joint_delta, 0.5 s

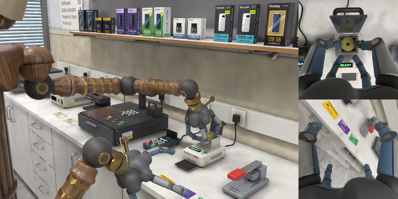R joints 59 35 -57 133 57 -90 78, 652 -163 1010, 56 55 -62, 75 -65 11, 195, tips 0 -110 179, 109 0 179, 0 109 179, -109 0 179. L joints 38 83 -81 88 -126 99 44, 855 293 995, 34 33 -88, 94 -8 33, 57, tips 0 40 179, 41 -2 179, 0 -36 177, -35 0 177. Torso joints 255. Camera 688 -1036 1531, -8 96 -26, 100 8 0

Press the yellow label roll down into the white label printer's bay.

L500500500501500500500515t500506500i506501500m500490501r490500501
